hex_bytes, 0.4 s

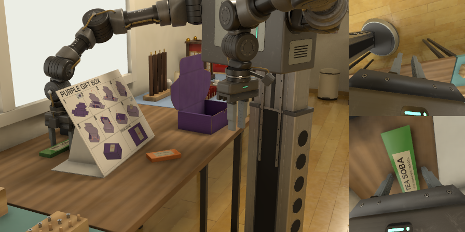R -412 531 1483, 0 100 0, 90 0 -44, 76. L 165 334 1087, 0 100 0, -77 0 -63, 25. Base. Camera 546, 0 27 96, 100 0 0

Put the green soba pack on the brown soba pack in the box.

8008007F980080080095B800800800800800800C55800800800
